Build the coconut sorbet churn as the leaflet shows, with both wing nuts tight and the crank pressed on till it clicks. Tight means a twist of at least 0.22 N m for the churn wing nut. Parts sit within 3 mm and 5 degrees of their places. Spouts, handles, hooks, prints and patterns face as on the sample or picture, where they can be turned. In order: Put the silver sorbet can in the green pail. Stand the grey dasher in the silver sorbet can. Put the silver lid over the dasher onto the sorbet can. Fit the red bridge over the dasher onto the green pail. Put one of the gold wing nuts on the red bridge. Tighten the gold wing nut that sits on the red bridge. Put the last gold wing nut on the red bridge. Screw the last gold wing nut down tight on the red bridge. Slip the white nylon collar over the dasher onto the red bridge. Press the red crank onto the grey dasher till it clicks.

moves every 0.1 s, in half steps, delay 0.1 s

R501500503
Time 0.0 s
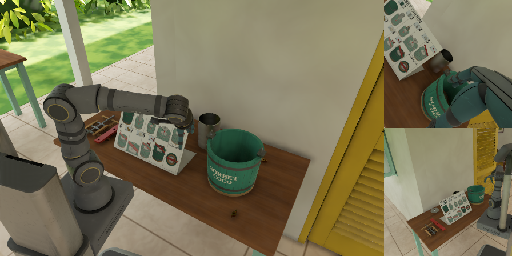C536 R497648437500600500529500596080t513490603i518589604m503590605e414598412

B504499497
B514498491
R503500504 B528496482
B542493473
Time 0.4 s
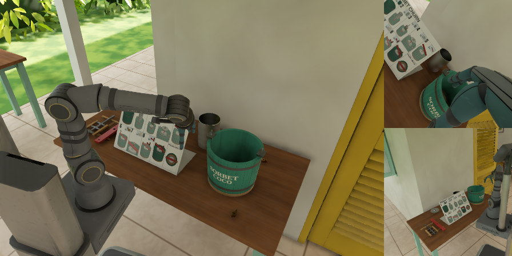C536 R498647438500600500531500595080t513490603i518589604m503590605e415598414

B552491465
B559489461
B562489459
B561489459
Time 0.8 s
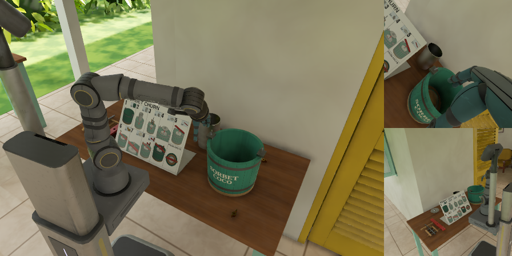C536 R512647449500600500540500592080t513490603i518589604m503590605e426598432

B556490462
B548491468
B537493476
B524496484
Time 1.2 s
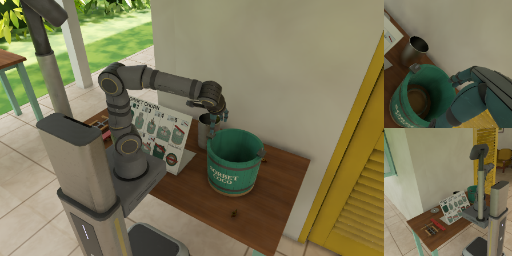C536 R527648458500600500549500587080t513490603i518589604m503590605e440598450

hold
hold
hold
hold
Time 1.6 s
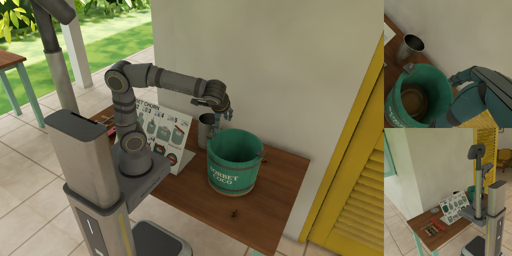C536 R530647459500600500551500586080t513490603i518589604m503590605e444598455

hold
R504508522499502502500t500503501i500497501m500497500
R503518545497504501500t500509501i500491501m500491500
R507534581496510503500t500512501i500489501m500488500
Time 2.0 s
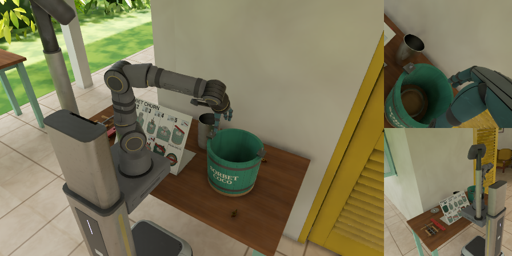C536 R530648461500600500551500586080t513491604i518587605m503588605e444598455

R508546608494514503500t500512500i500488500m500488500
R511554631493518505500t500511500i500490500m500488500
R512560643493520505500t500511500i500489500m500488500
R513562650492524507500t500513500i500489500m500488500
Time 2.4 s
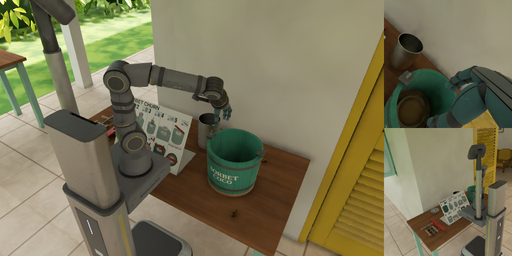C536 R531655478497600496558505581054t513506605i518572606m503573605e442598455

R512564652492526507500t500507500i500493500m500493500
R512564652492526507500t501512498i500494499m500496499
R512564652492526507500t500499500i500498500m500498500
R513564653491528509500t500501500i500498500
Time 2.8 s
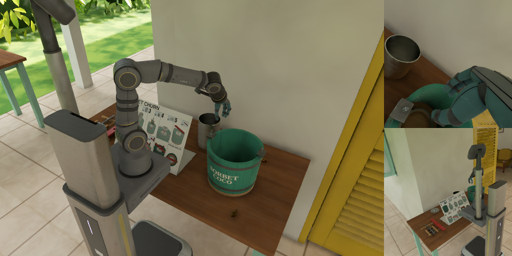C536 R533666501492599492568511572033t513518604i518563605m503564605e448598460

R513566653491528509500t501516497i500487498m500493499
R513566653493528510500t500501500i500498500m500498500
R512566652494526508500t501511498i500493499m500495499
R513568650494524508500t499493501i500505501m500501501
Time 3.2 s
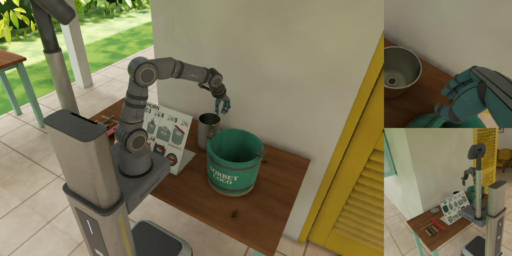C536 R535676526485598489578519560021t513524603i518556605m504559605e458601472

R513572645494522508500
R512574634496520507500
R510574617497518505500m500501500
R507566581498512504500i500501500
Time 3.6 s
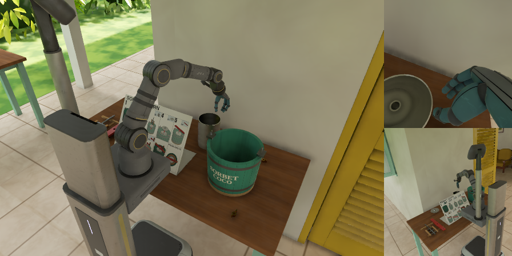C536 R536688549479597487583525549028t513519604i518560605m503560606e468610489

R503554545
R502534517
hold
R503506499
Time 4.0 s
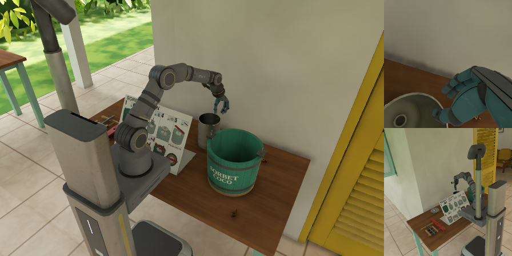C536 R537696557477597487585526546029t512518604i518560605m503560605e472619498

hold
hold
hold
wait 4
R501512498t500505500i500495500m500495500
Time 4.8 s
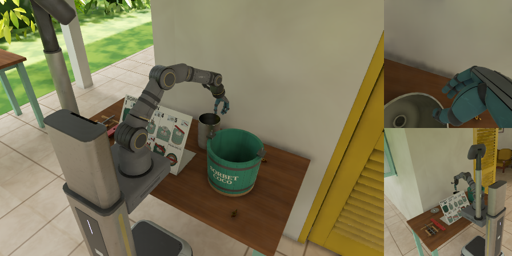C536 R537696557477597488585526546029t512518604i518560605m503560605e472619498

R501528498
R502544496i500494500m500495500
R501552498t500504500i500494500m500495500
R501550498t500503500i500494500m500495500
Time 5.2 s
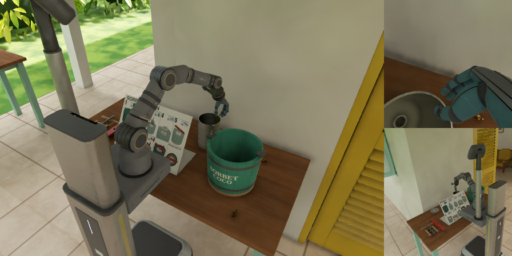C536 R537701557477597488585526546019t513523604i518555606m503555605e473620499

R501538498t500503500i500494500m500495500
R501524498t500503500i500494500m500495500
Rt500504500i500494500m500495500
Rt500504500i500494500m500494500
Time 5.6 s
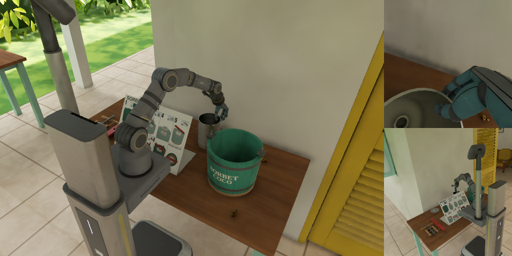C536 R537707557477597487585526546009t513526604i518548606m503549606e474622500

R500500500t500504500m500494499
Rt500504500i500499499m500495500
Rt500504500i500500499
Rt500504500i500501499m500500499
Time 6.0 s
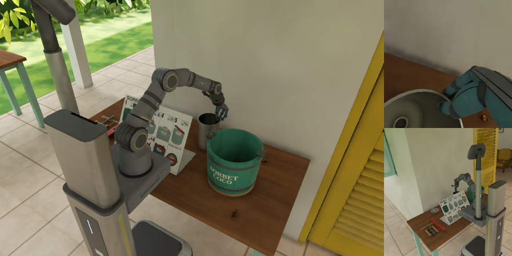C536 R537707557477597488585526546001t513530604i518544606m503543606e474622500

Rt502516494i499486495m500494497
Rt504531483i497476487m501489493
Rt507541470i495469479m501485490
Rt505536477i495474484m502489493
Rt504530482i497479488m502492495
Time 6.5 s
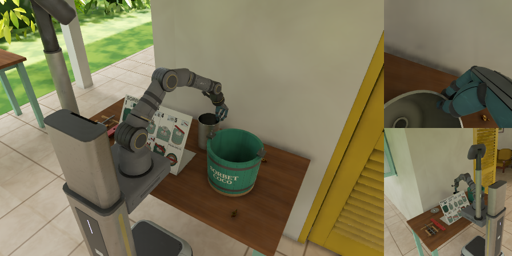C536 R537707557477597488585526546000t513532604i518541605m503541604e474622500

hold
Ri497479488
R500486500
R500468500
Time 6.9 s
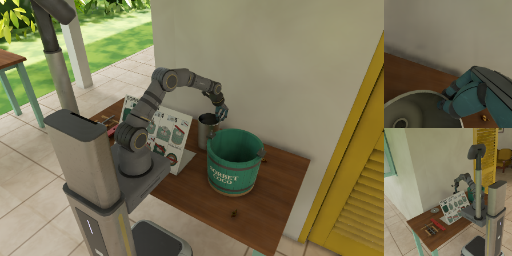C536 R537707557478597488585525546000t513532604i518541605m502541604e474622500

R500436500499494502500
R500406500499488502500t505534479i497475485m503490494
R500374500499478502500t506537476i496473483m503489494
R501352498499472502500t507540472i496470480m503488493
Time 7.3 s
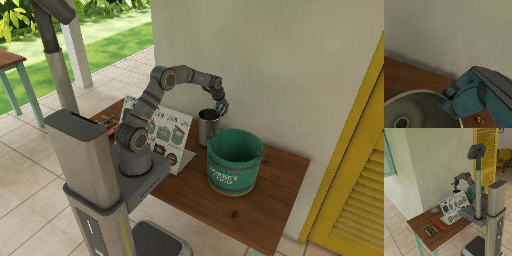C536 R537698557478597487583525549000t513532604i518541605m502541604e473619498

R503338495499466502500m502488492
R501334489499460502500i496471480
R502334479499456502500
R504338463499454502500
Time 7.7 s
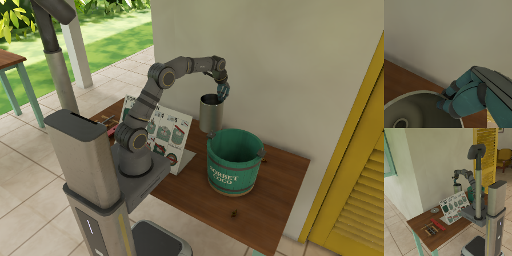C536 R538672556481597483572525564000t513532604i518540605m504541604e472614493

R508346443499454502500
R511358420499452502500
R516380395499450502500
R518406373499450502500
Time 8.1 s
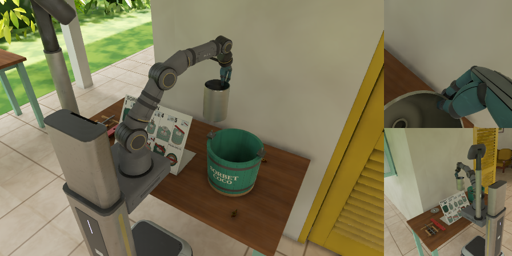C536 R539648547486597479553525581000t513532604i518540605m504541604e474612487

R520434357499448502500
R521464346497448501500
R521498346497450501500
R520536349497450501500
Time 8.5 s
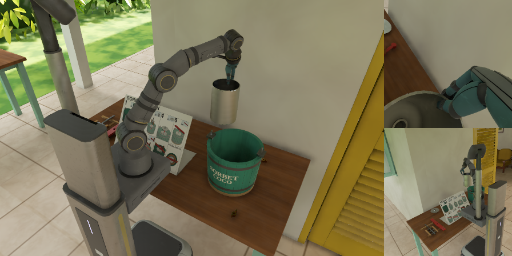C536 R543638524493597476528525593000t513532604i518540605m504541604e475609477

R518574369496452503500
R513610396496454503500
R508634425497456501500
R505650453499458502500t506540471i496472482m500488493
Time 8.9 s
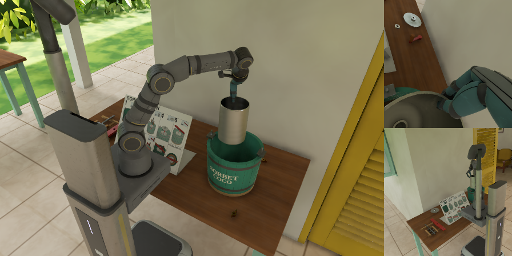C536 R546650503499597474502526597000t513532604i518540605m504541604e474607469

R502656471498460499500
R500658487498464499500
R498648495498472499500
R496632498498482499500
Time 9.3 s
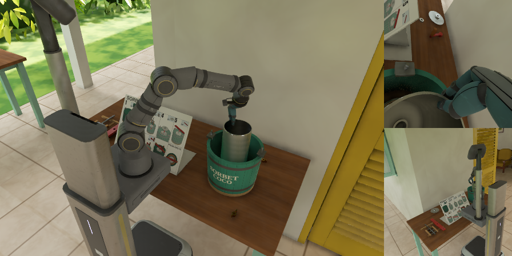C536 R546676498505597475481525595000t513532604i518540605m504541604e477608467

R498606499498490499500
R498578499
R500548500
hold
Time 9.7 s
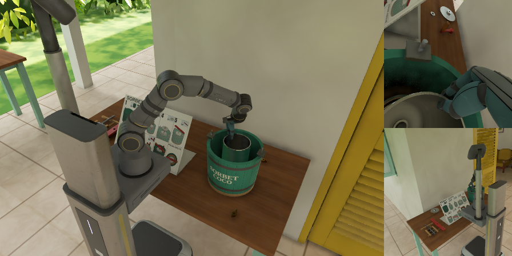C536 R546693498506597476475525594000t513532604i518540605m504541604e482612468

R499506502
hold
hold
hold
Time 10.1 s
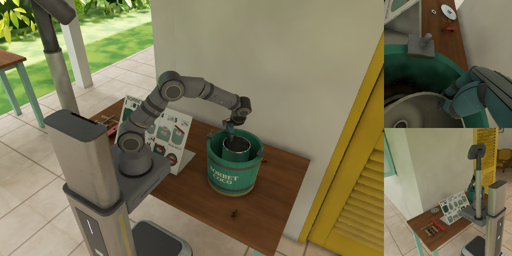C536 R546696498506597476475525594000t513532604i518540605m504541604e483613468

R495508502500500500500
R489520503
R489532503502500501500
R492534502
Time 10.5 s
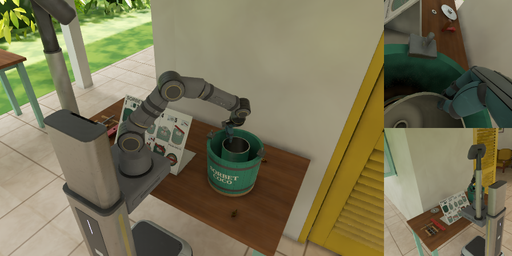C536 R545698498506597476475525594000t512532604i518540605m504541604e483613468

R497530501
R499522502
R500512500
hold
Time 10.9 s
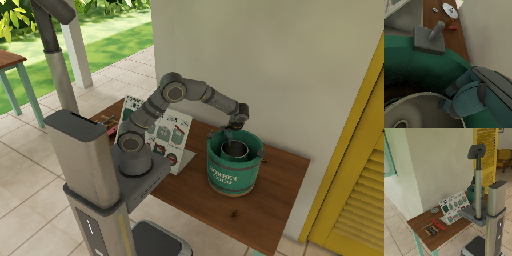C536 R545703498506597477475524594000t512532604i518540605m504541604e485614468

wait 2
Rt505533481i497479488m500490495
R500498500t502512496i499492497m500497499
R501494498500500500500t500499500i500501500m500501500
R501488498t500499500
R501472498t500499500i500502501m500502500
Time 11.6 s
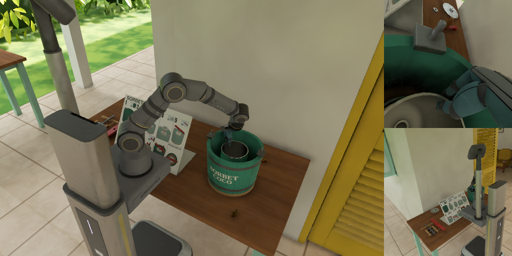C536 R545703498506597477475523594000t513530604i518541605m504542605e485614468

R501454498t500499499i500503501m500503500
R500426500t500496499i500508500m500507500
R500400500t500490500i500515498m500512500
R500378500t500489501i500522498m500514501
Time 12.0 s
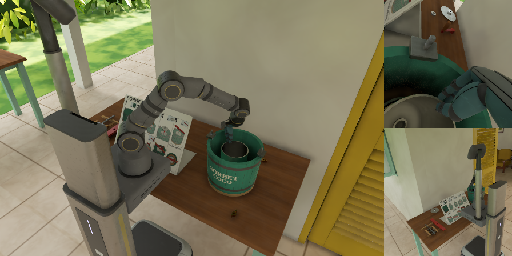C536 R545695498506597477475523594006t512527604i518545606m504547605e483612467

R500366500t500493501i500515500
R500370500t500498500i500505501
R500384500m499502500
R500408500
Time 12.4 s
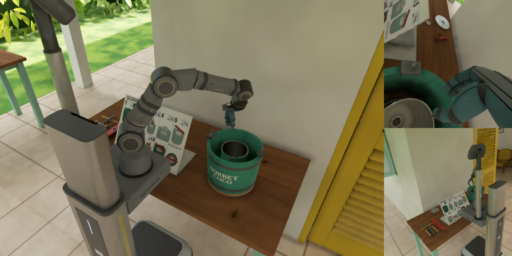C536 R545674498506597477475523594028t512519604i518561605m504559606e477608467

R500436500
R499462502
hold
hold
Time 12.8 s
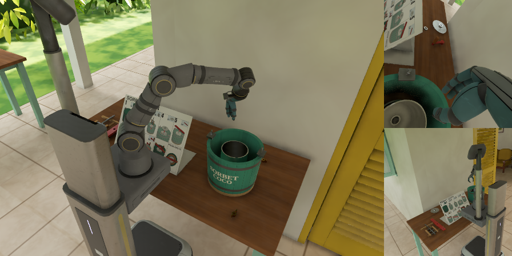C536 R545663498506597477475524594028t512519604i518560605m503560605e476607466

hold
R502500501
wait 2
B500503500
R500500500 B500514500
B500529499
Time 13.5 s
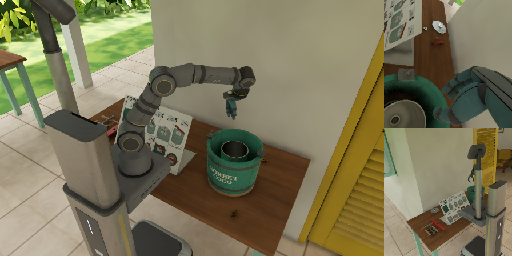C536 R545663498506597477475523594028t512519604i518560605m503560605e476607467

B500543499
B500553499
B500559499
B500561499
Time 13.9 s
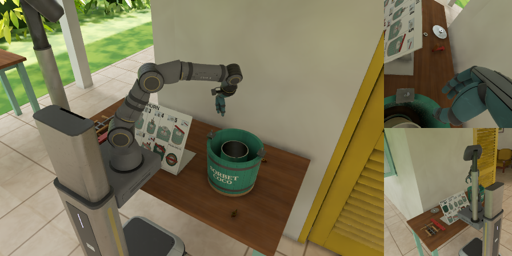C536 R531663506506597477475523594028t512519604i518560605m503560605e462607475

B500559499
B500552499
B500541499
B500528499
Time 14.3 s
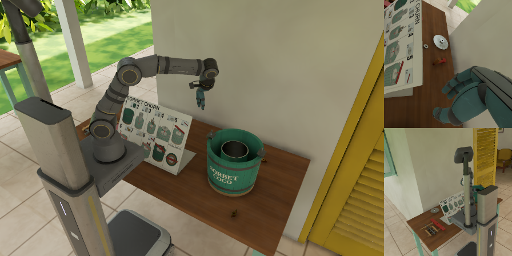C536 R510663518506597477476524594028t512519604i518560605m503560605e441607487

R505500498500500500500 B500513499
hold
hold
hold
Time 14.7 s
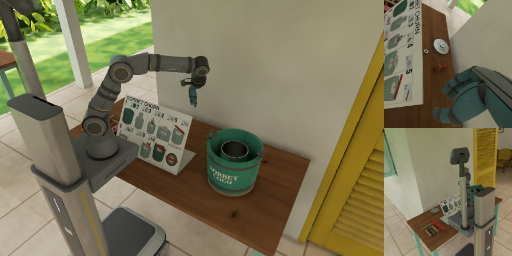C536 R504663522506597477476524594028t512519604i518560605m503560605e435607491

hold
hold
hold
R479494509500494500500
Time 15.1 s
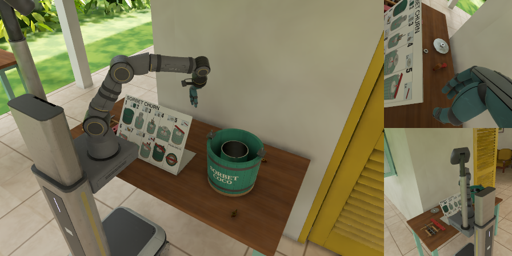C536 R504663521506597477476524594028t512519604i518560605m503560605e435607491

R454490518502488501500
R417492532502478501500
R388500544504470502500
R365508552505460503500
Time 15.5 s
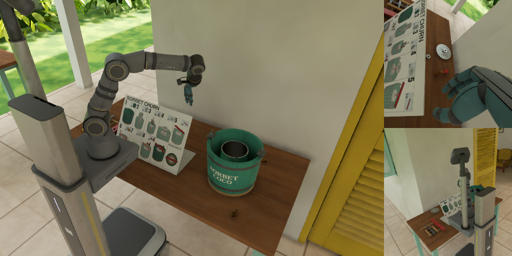C536 R496662525508597478469523592028t512519604i518560605m503560605e430605490

R352516557505454503500
R346520558506448506500
R343522559506446506500
R344524557505442507500
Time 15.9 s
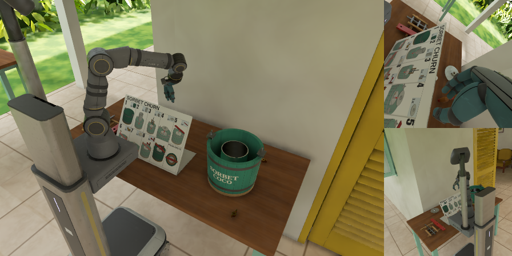C536 R472664534511598484446520582028t512519604i518560605m503560605e416600490

R344524557505440507500
R346526558505436507500
R346526558505434507500
R346526558504434509500
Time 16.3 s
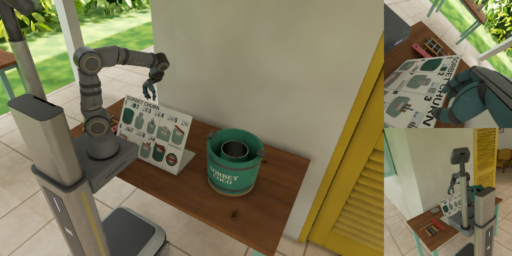C536 R447668544513599491421516559028t512519604i518560605m503560605e405598489

R346524558503432511500
R346524558503432511500
R348524559503430511500
R348524559502430510500
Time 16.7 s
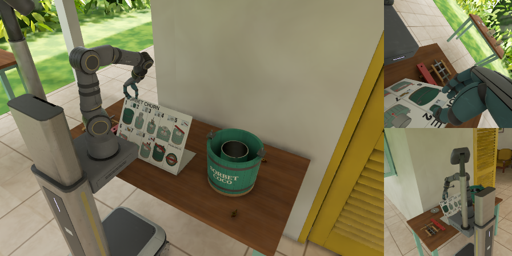C536 R422673553510599497404511526028t512519604i518560605m503560605e403598489

R348524559502430510500
R348524559501432512500
R348526559499432511500
R350532560499434511500
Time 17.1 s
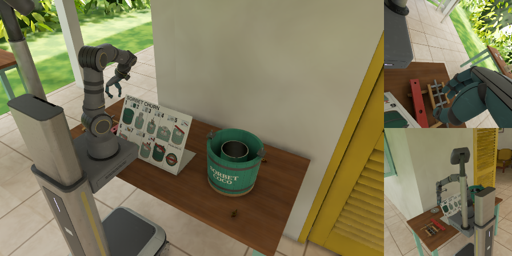C536 R397677563506600500401505487028t512519604i518560605m503560605e408599496

R352542559499436511500e544558626
R358558558497438510500e527576639
R364576554497440510500e502592644
R380598549498442508500
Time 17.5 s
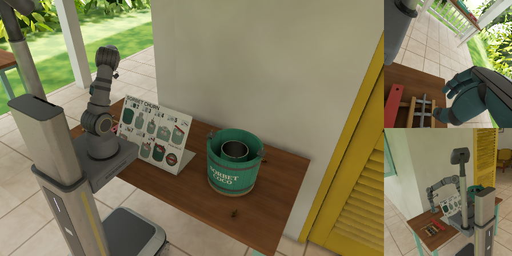C536 R373684573500600499412500452028t512519604i518560605m503560605e415607516

R399620541496444507500
R421640533497448505500
R442652523497452505500
R465652515498458504500
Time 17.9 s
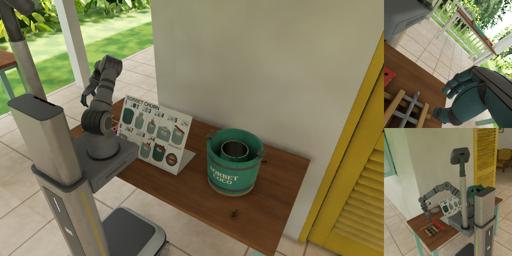C536 R356703579497600496432495427028t512519604i518560605m503560605e410625537

R482644508498464504500
R494614503499474502500
R499584502
R502546501500494500500
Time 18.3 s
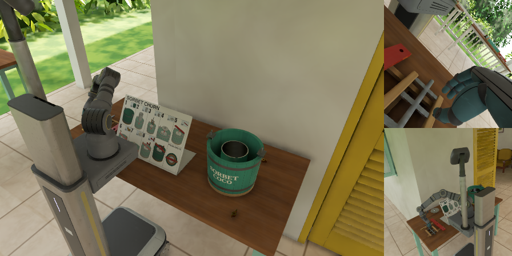C536 R352725581496600493448493415028t512519604i518560605m503560605e402644547

R502522501
hold
hold
hold
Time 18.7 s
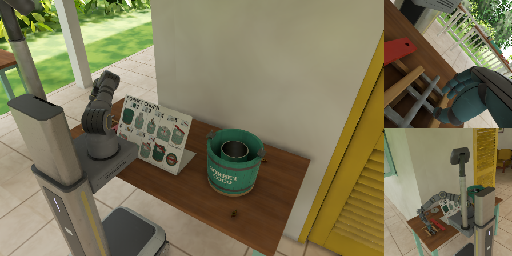C536 R352730581497600493449493414028t512519604i518560605m503560605e400649549

R502510496t500502500i500497500m500497500
R502524496t500504500i500495500m500494500
R502540496
R504548497t500504500i500495500m500494500
R503544499t500503500i500495500m500494500
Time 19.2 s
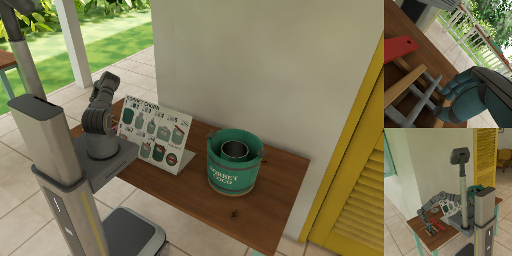C536 R352733580497600493449493414020t513522604i518556605m503555606e400651549

R503534499503500499500t500503500i500495500m500494500
Rt500503501i500495500m500494500
R501508498t500503500i500495500m500494499
R501502498500500500500t500504500i500495500m500499499
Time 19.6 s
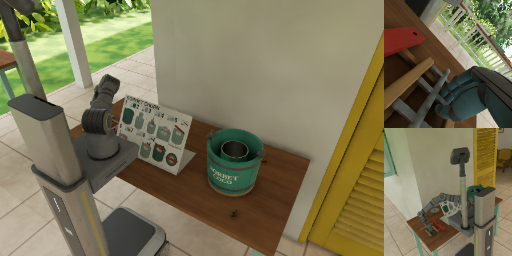C536 R352739580497600494449493414011t513526604i518550605m503549606e399654550

Rt500506500i500494500
Rt500501500i500497500m500498500
Rt501513496i499491496m501493498
Rt503525488i498483491m501489495
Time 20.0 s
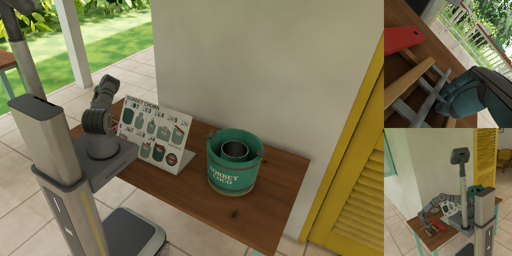C536 R352739580497600494449493414007t513528605i518547607m503548606e399655550

Rt504533482i498478487m501487493
Ri498479488
Rt504532483i498478488m500487493
hold
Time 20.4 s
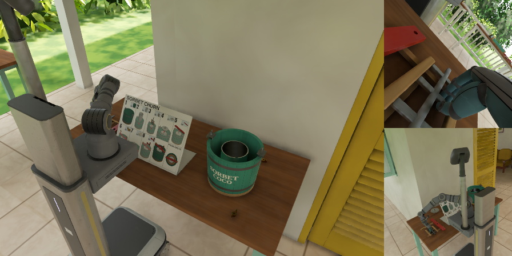C536 R352740580497600494449493414004t513530604i517546605m505546605e399655550

hold
R503478499
R503460504500504500500
R501450528500520500500
R498454554500540500500
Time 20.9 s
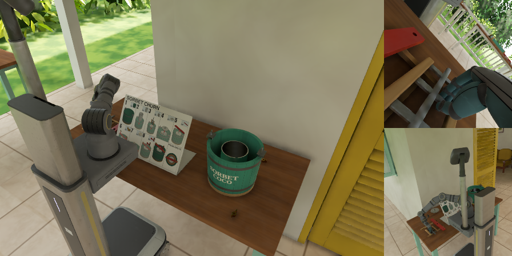C536 R352737580497600494449493415004t513529604i518545605m505546605e400653549

R498464576501558498500
R498476583503566499500
R499484581503568499500
R499490579503570499500
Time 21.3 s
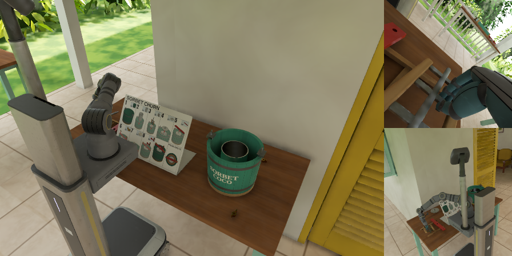C536 R352731590496600495428494431004t513529604i518545605m505546605e401653549

R499494574501570498500t505533482
R498496572501570498500
R498496567501570498500
R499496565501570498500
